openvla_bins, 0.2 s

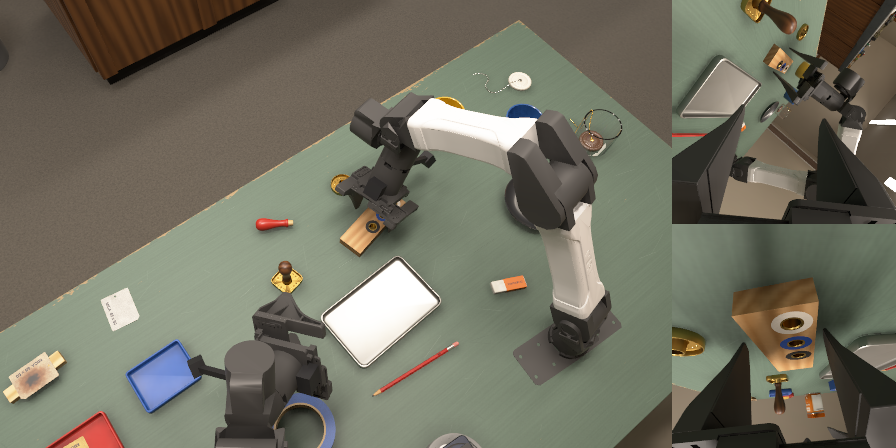R 74 -17 1093, -34 74 58, 78 57 -25, 75. L -72 140 859, 40 -49 77, -8 -86 -50, 75. Camera 982, 2 -45 -89

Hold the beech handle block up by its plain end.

128 129 129 127 128 128 173 128 128 128 128 128 128 255
